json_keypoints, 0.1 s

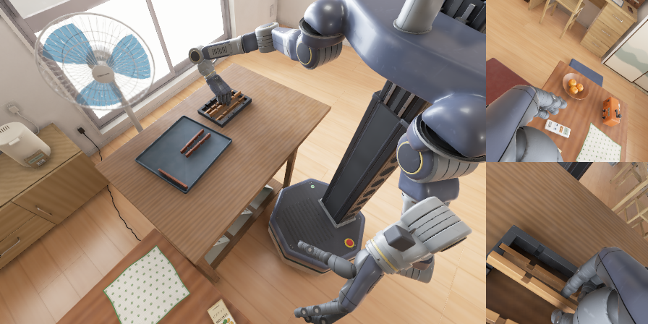R 303 -527 40, 0 0 -100, -44 90 0, 6, tips 15 32 125, 15 63 126, 6 44 74, -10 40 66, -22 39 59. L 404 299 306, 67 -55 -50, -46 -84 30, 96, tips 15 12 123, 21 -106 124, 4 -106 125, -13 -107 122, -28 -104 102. Base. Camera 514 338 815, -17 -54 -82, -93 37 -5
{"right": {"points": [302.7, -527.2, 160.0, 308.4, -539.1, 40.0, 296.8, -515.5, 40.0], "thumb": [15.4, 31.7, 124.6], "index": [15.1, 62.5, 126.0], "middle": [6.4, 43.5, 74.4], "ring": [-10.3, 40.2, 65.5], "little": [-21.8, 39.3, 59.1]}, "left": {"points": [323.8, 364.7, 366.7, 377.2, 250.4, 323.9, 430.3, 347.2, 288.5], "thumb": [15.0, 12.0, 123.1], "index": [21.1, -105.6, 124.2], "middle": [4.0, -106.2, 125.3], "ring": [-12.6, -106.9, 121.5], "little": [-28.2, -104.4, 102.2]}, "base": [0.0, 0.0, 0.000]}

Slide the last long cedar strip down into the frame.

{"right": {"points": [302.6, -527.2, 159.9, 307.2, -536.4, 39.9, 298.0, -517.6, 39.9], "thumb": [15.4, 37.7, 124.6], "index": [16.1, 55.6, 126.0], "middle": [6.3, 43.6, 74.6], "ring": [-10.4, 40.2, 65.6], "little": [-21.5, 39.2, 59.3]}, "left": {"points": [323.5, 364.9, 366.6, 377.0, 250.5, 324.0, 430.2, 347.4, 288.6]}, "base": [0.0, -0.1, 0.000]}
